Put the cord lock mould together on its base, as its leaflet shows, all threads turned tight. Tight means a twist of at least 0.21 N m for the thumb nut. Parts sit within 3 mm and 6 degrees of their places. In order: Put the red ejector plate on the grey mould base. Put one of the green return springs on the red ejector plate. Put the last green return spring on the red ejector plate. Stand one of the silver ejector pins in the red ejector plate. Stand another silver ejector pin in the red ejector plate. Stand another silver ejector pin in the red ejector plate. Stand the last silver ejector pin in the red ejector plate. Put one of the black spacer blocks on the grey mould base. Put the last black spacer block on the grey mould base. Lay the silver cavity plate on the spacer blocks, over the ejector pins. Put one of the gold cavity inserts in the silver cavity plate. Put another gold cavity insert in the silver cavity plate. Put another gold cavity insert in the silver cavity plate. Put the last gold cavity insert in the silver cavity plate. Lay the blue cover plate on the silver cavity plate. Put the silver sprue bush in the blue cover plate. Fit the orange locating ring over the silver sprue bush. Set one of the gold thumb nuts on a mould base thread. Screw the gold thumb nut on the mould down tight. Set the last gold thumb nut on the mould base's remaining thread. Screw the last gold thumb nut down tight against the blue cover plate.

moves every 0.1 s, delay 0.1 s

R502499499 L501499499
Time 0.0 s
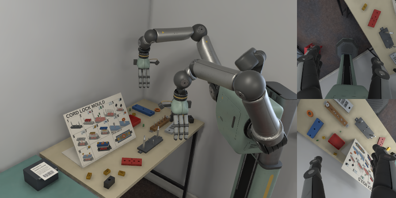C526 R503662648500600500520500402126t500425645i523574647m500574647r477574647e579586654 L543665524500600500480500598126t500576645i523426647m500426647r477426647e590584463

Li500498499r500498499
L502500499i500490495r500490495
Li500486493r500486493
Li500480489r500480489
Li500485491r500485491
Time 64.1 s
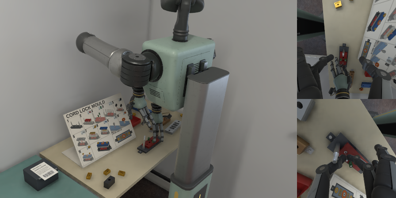C526 R528737620502600492523492403000t500491644i523577645m500508646r477577645e569623670 L499694586500600501419500559066t500543645i523398629m500459647r477402633e437588567

hold
hold
hold
hold
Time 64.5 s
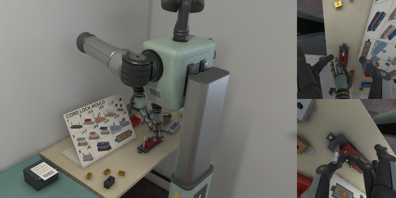C526 R528737620502600492523492403000t500490645i523577645m500508646r477577645e569622670 L499694586500600501419500559066t500543645i523398629m500459647r477402633e437588568

hold
R500499498t500509496m500487494
Rt500504499m500494498
Rt500499500m500501500
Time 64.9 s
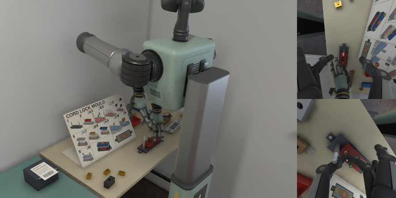C526 R528737620502600492523492403000t500490645i523577645m500508646r477577645e569622670 L499694586500600501419500559066t500543645i523398629m500459647r477402633e437588568

hold
R500499499t500499500
Rt500499500m500500499
Rt500498500m500502500
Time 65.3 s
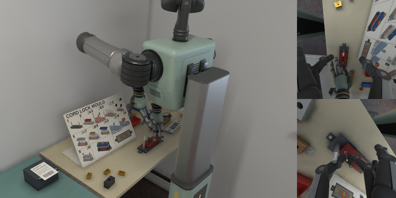C526 R528737620502600492523492403003t500489645i523577645m500510647r477577645e569622670 L499694586500600501419500559066t500543645i523398629m500459647r477402633e437588568

R500498499t500495500m500505500
R500491499m500504500
R500483499t500499500i500510495m500501500r500510495
R500474499t500497500i500514492m500503500r500514492
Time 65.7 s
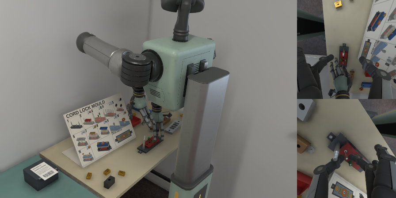C526 R528733620502600492523492403011t500485645i523579645m500513647r477579645e570620671 L499694586500600501419500559066t500543645i523398629m500459647r477402633e437588568

R501468502i500514492r500514492
R501470514i500513491r500513491
R502478527i500512491r500512491
R504489540500501500500i500510492r500510492
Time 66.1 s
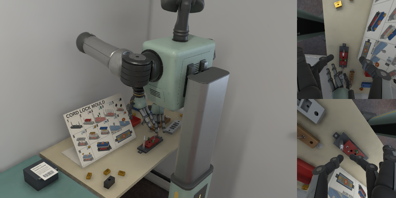C526 R528722624502600492523492403015t500483645i523594636m500516647r477594636e573614673 L499694586500600501419500559066t500543645i523398629m500459647r477402633e437588568

R505500550501502500500
R505505556501502500500e523488501
R505505559500502500500e518489500
R504506551e513493500
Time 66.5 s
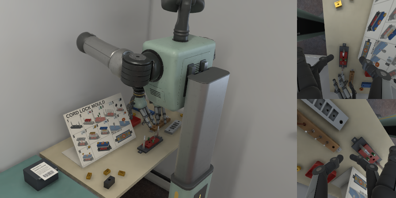C526 R531722647501600492520492402016t500483645i523602630m500516647r477602630e585608674 L499694586500600501419500559066t500543645i523398629m500459647r477402633e437588568

R503507537501501501500
R502509521
R501511509
R500509502
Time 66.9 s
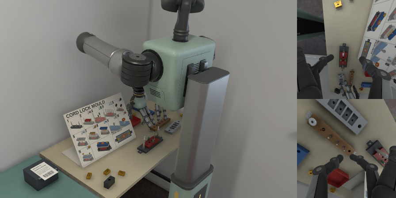C526 R533726662501600492519492402016t500483645i523602629m500516647r477602629e589607673 L499694586500600501419500559066t500543645i523398629m500459647r477402633e437588567

R500505500
hold
hold
hold
hold
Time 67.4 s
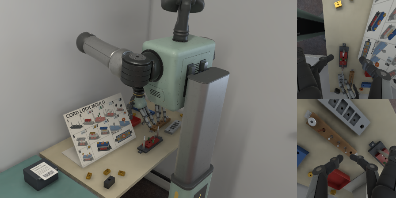C526 R533728662501600493519493402016t500483645i523602629m500516647r477602629e588608673 L499694586500600501419500559066t500543645i523398629m500459647r477402633e437588567

hold
R500505498
R500512498
R500517498
R500519499500501500500t500502500m500498500
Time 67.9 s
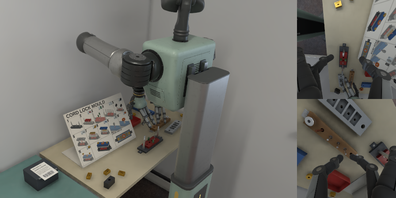C526 R533732662501600493519493402016t500483645i523602629m500516647r477602629e587609673 L499694586500600501419500559066t500543645i523398629m500459647r477402633e437588567

R500516499t500505500m500495500
R501510499t500505500
R501504498t500505500m500495500
Rt500505500m500495500
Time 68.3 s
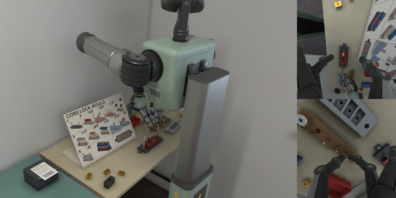C526 R533739662501600492518492402007t500487645i523602629m500511647r477602629e585614673 L499694586500600501419500559066t500543645i523398629m500459647r477402633e437588567

Rt500505500m500495500
R500499499t500505500m500495500
Rt500502499m500496498
Rt500506497i500497503m500489495r500497503
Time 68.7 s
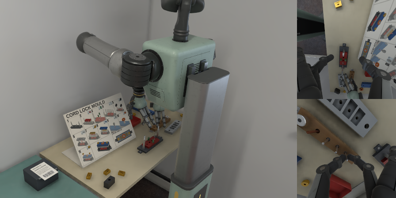C526 R533739662501600493518493402002t500490646i523602629m500509648r477602629e585614673 L499694586500600501419500559066t500543645i523398629m500459647r477402633e437588567

R500498499t500509495i500494505m500484491r500494505
R500492499t500510495m500484492
R500484499t500511495i500494505m500483492r500494505
R500475498i500494505r500494505
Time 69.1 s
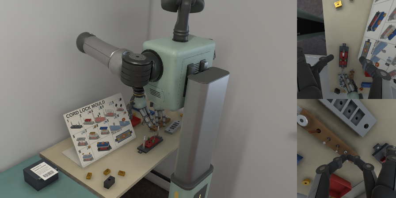C526 R533737662501600493518493402000t500491645i523597634m500508646r477597634e585613673 L499694586500600501419500559066t500543645i523398629m500459647r477402633e437588567

R500469497500499499500i500493505r500493505e505482503
R498467490500497498500i500493505r500493505
R496469482501494498500
R494479471501491496500i500494504r500494504
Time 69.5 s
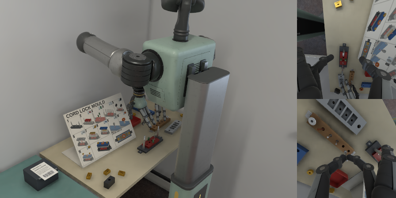C526 R532724659502600493522493403000t500491645i523590639m500508646r477590639e588606674 L499694586500600501419500559066t500543645i523398629m500459647r477402633e437588567

R492487461500487495500
R490492453500485494500i500498501r500498501
R489493448500483493500
R489493445499482493500e440506493
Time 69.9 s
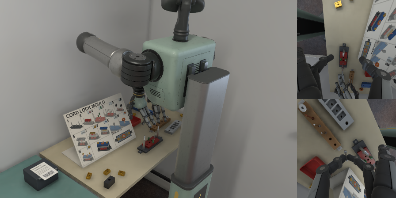C526 R528718642511599495540491409000t500491645i523585642m500508646r477585642e577606675 L499694586500600501419500559066t500543645i523398629m500459647r477402633e437588567

R489493446499482493500i500498501r500498501
R491495452499484493500
R493501459499487494500e450506483
R495513470499491496500e462511483
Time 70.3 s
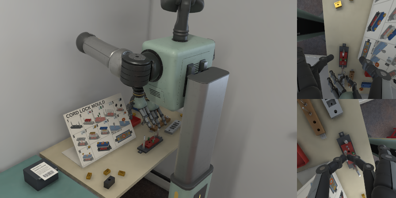C526 R523717619523597497562483423000t500491645i523584643m500508646r477584643e546610669 L499694586500600501419500559066t500543645i523398629m500459647r477402633e437588568

R497524482499495498500i500498501r500498501e478517486
R499530490499498499500
R500529497
R501522499
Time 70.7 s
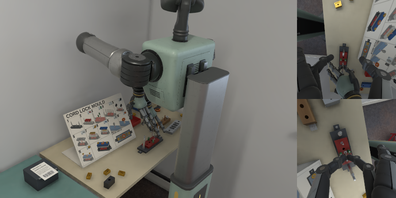C526 R522727614525597498565481427000t500491645i523582643m500508646r477582643e540616665 L499694586500600501419500559066t500543645i523398629m500459647r477402633e437588568

R500514499
R500508499
R500505499
hold
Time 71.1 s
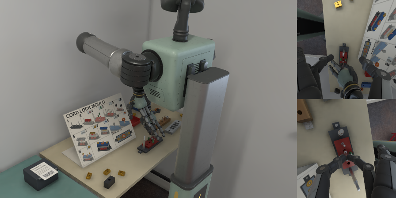C526 R522733614525597497565481427000t500491645i523582644m500508646r477582644e539621663 L499694586500600501419500559066t500543645i523398629m500459647r477402633e437588568

R501500499
hold
hold
hold
R500500499499500499500
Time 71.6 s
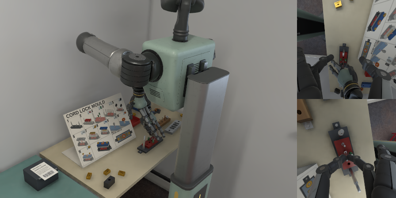C526 R522734614525597497565481427000t500491645i523582644m500508646r477582644e540621663 L499694586500600501419500559066t500543645i523398629m500459647r477402633e437588568

R500501500498500499500
R501502500498500499500
R501503500
R500502499
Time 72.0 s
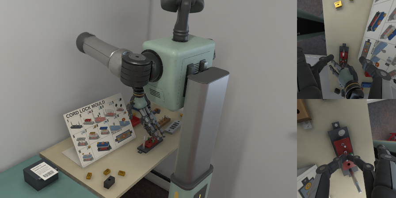C526 R522735614526596495565478427000t500491645i523582644m500508646r477582644e540622663 L499694586500600501419500559066t500543645i523398629m500459647r477402633e437588568

R499501498
R498500498
hold
R499499499
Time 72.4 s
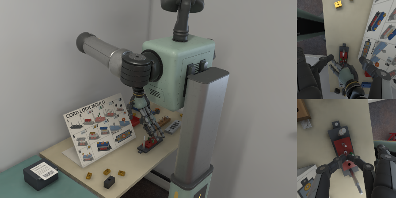C526 R522735614526596495565478427000t500491645i523582644m500508646r477582644e540622663 L499694586500600501419500559066t500543645i523398629m500459647r477402633e437588568

R498500499
R500500499500500502500
R504500499499500507500
R507500500498500510500
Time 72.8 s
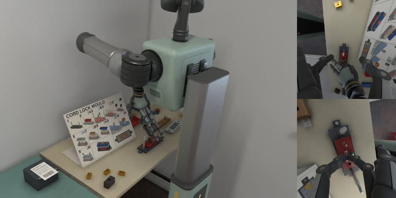C526 R522736614522597494566481427000t500491645i523582644m500508646r477582644e543622664 L499694586500600501419500559066t500543645i523398629m500459647r477402633e437588568

R508500501498500512500
R507500501498500512500
R505500500498500508500
R502501499
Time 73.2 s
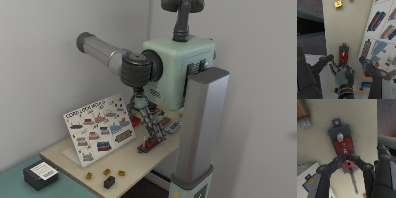C526 R524736615507599492568489428000t500491645i523582644m500508646r477582644e556621669 L499694586500600501419500559066t500543645i523398629m500459647r477402633e437588568

R500502498500500501500
R499503498
R500502499
hold
